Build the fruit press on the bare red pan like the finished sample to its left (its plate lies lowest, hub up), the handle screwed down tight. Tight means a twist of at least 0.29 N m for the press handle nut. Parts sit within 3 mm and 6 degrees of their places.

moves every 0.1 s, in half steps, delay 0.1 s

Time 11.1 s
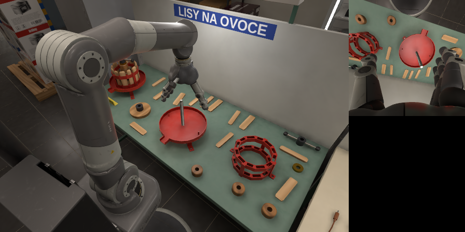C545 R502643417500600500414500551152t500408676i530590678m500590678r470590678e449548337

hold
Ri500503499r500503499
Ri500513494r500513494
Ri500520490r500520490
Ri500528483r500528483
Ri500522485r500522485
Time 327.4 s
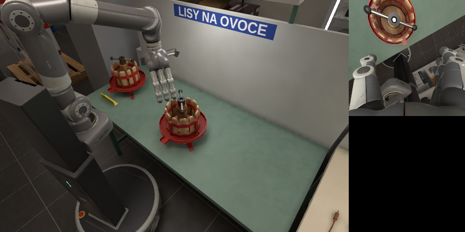C545 R476639435506598480529480406152t500407676i530591678m500591678r470591678e383548415

hold
hold
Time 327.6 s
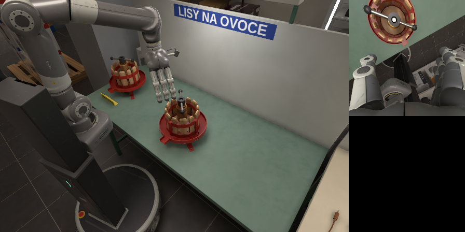C545 R476639435506598480529480406152t500407676i530591678m500591678r470591678e383548415

done
